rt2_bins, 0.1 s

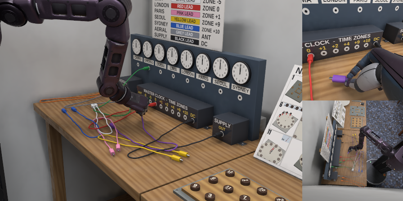R 248 -516 47, 63 3 -78, 5 -100 0, 0, tips 12 33 105, 14 46 106, 6 38 53, -9 36 48, -18 35 43. Base. Camera -995 -724 492, 94 13 -31, 13 -99 0

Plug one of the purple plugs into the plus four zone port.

0 127 127 125 128 128 127 255 128 128 128 128 128 128 128 128 128 128 128 128 128 128 128 128 128 128
